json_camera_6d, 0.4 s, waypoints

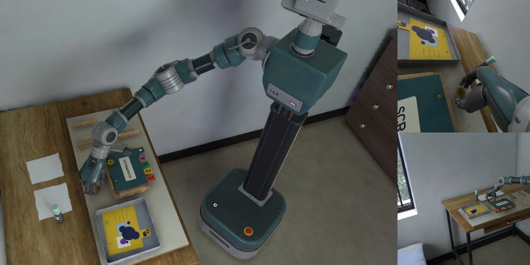R -376 202 1373, -10 63 77, -39 68 -61, 33, tips 15 22 125, 24 71 126, 6 71 125, -10 40 66, -21 40 59. Base. Camera 2010, 10 -63 -77
{"arm": {"position": [-0.376, 0.202, 1.373], "rotation": [0.914, 0.362, -0.180, -0.392, 0.684, -0.615], "gripper": 0.033, "thumb": [0.015, 0.022, 0.125], "index": [0.024, 0.071, 0.126], "middle": [0.006, 0.071, 0.125], "ring": [-0.010, 0.040, 0.066], "little": [-0.021, 0.040, 0.059]}, "base": [0.000, 0.000, 0.000]}

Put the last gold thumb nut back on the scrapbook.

{"arm": {"position": [-0.377, 0.206, 1.378], "rotation": [0.914, 0.364, -0.180, -0.393, 0.684, -0.615], "gripper": 0.033, "thumb": [0.015, 0.022, 0.125], "index": [0.024, 0.071, 0.126], "middle": [0.006, 0.071, 0.125], "ring": [-0.010, 0.040, 0.066], "little": [-0.021, 0.040, 0.059]}, "base": [0.000, 0.000, 0.000]}
